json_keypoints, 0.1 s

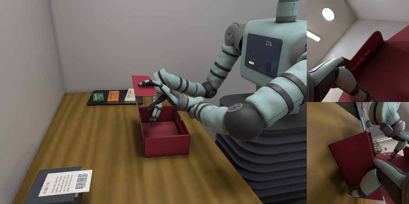R 468 -136 21, 46 8 -89, 5 99 11, 37, tips 12 14 104, 17 64 105, 3 64 105. L 514 -5 186, 97 0 -23, -23 1 -97, 81, tips 13 11 103, 17 -86 105, 3 -90 105. Base. Camera 620 701 481, -18 -90 -40, -98 19 0
{"right": {"points": [412.5, -145.3, 127.6, 466.1, -164.7, 18.2, 469.1, -107.6, 24.6], "thumb": [12.3, 14.2, 104.4], "index": [17.4, 64.5, 105.1], "middle": [3.5, 64.2, 105.0]}, "left": {"points": [397.1, -5.3, 213.0, 502.7, -4.6, 136.9, 525.3, -5.5, 235.0], "thumb": [12.9, 10.8, 103.2], "index": [17.4, -86.3, 104.6], "middle": [3.4, -89.8, 105.3]}, "base": [0.0, 0.0, 0.000]}

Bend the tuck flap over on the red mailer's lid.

{"right": {"points": [412.1, -146.6, 121.7, 467.3, -165.7, 13.0, 470.1, -108.6, 19.6], "thumb": [11.7, 15.2, 103.7], "index": [17.3, 64.7, 105.1], "middle": [3.5, 63.7, 104.9]}, "left": {"points": [392.1, -5.9, 229.4, 489.0, -5.1, 142.5, 522.0, -6.1, 237.5], "thumb": [13.1, 10.9, 102.8], "index": [17.4, -77.3, 106.6], "middle": [3.5, -90.0, 105.3]}}
